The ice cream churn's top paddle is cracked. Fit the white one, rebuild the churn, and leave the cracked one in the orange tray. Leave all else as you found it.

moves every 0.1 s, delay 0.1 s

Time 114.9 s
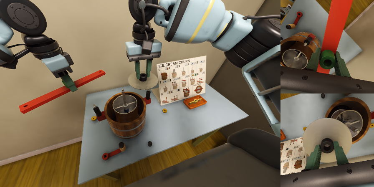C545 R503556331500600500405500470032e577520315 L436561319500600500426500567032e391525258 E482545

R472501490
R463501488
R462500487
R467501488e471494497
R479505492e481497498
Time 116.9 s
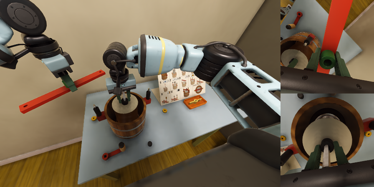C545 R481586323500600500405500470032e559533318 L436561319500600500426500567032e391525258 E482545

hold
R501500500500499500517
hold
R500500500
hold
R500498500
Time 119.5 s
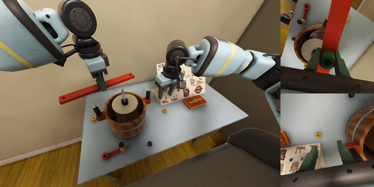C545 R533589332500600500409500459049e607539308 L467563322499600500449500586032e411524271 E482545

R518553518500497500500e508518495 L534501503500507500500
R512553515501497500500e502516498 L518500502500503499500
R507552512501498500500 L506499501
R503545508
R501530504500499500500
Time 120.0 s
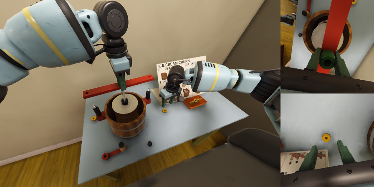C545 R542618341500600500411500454049e610549306 L483564324500600500461500592032e424523276 E482545

R500516501
hold
hold
hold
R500500500
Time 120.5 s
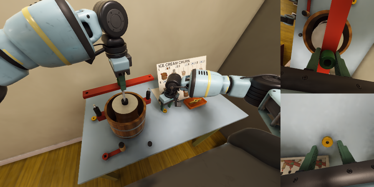C545 R542627342500600500412500453049e608553306 L483564324500600500461500592032e424523276 E482545

L500500500
L501504500
L501508499
L501510499
L500511500
L500512500
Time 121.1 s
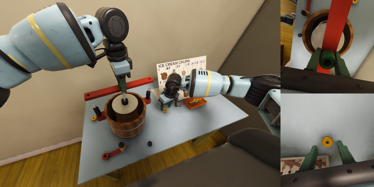C545 R542627342500600500412500453049e608553306 L484567323500600500461500592032e424525276 E482545

L500511500
L500511500
L500511500
L500511500
L500511500
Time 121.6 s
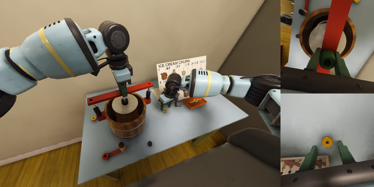C545 R542627342500600500412500453049e608553306 L484574324500600500461500592032e423529277 E482545

L500511500
L500511499
L500511499
L500511500
L500510500
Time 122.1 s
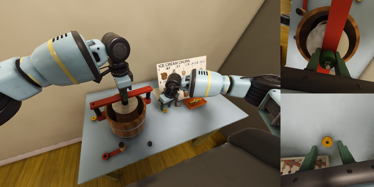C545 R542627342500600500412500453049e608553306 L484581323500600500461500592032e422533277 E482545

L500508500
L500504500
hold
L500500500500500501500
hold
L500501500500500501516
